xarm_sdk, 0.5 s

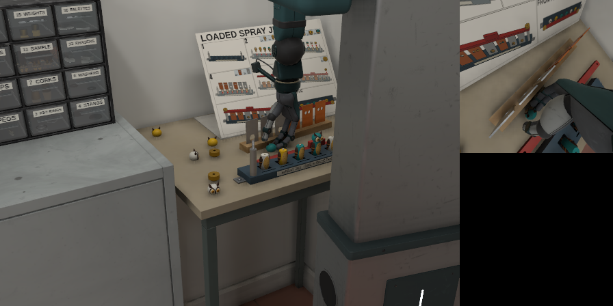R 443 36 30, -21 56 -80, 29 -75 -60, 34, tips 15 23 125, 23 71 125, 7 72 126. Base. Camera -693 450 551, 88 -23 -42, -26 -96 -2
arm.set_servo_cartesian([442.5, 36.0, 29.6, -143.0, -0.1, 21.0])
arm.set_gripper_position(297)
arm.move_thumb(15.1, 22.6, 124.5)
arm.move_index(23.3, 70.7, 125.1)
arm.move_middle(6.5, 71.6, 125.8)
base.move(0.0, 0.0, 0.0)

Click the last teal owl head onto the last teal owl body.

arm.set_servo_cartesian([424.1, 84.0, 30.3, -143.0, -0.1, 21.0])
arm.move_thumb(15.3, 23.1, 124.4)
arm.move_index(23.6, 70.5, 125.3)
arm.move_middle(6.6, 71.5, 125.8)
